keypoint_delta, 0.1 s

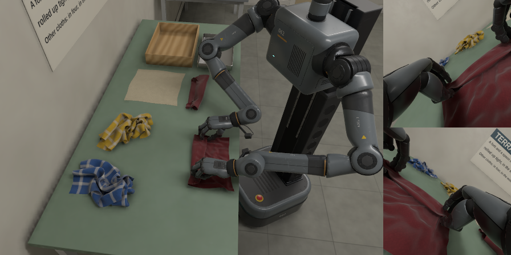R 70 932 808, -46 89 -1, -89 -46 0, 19, tips 17 29 123, 25 64 125, 6 64 124, -13 40 67. L 41 931 618, -45 89 7, 87 46 -15, 18, tips 17 -30 124, 25 -64 125, 6 -64 125, -13 -40 67. Base. Camera 963, 1 73 68, 100 -1 0

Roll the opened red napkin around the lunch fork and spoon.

R505494507503502500510508500t500500500i500500500m500500500r500501500 L504494492507504497506506498t500500500i500500500m500500500r500500500 B500500500
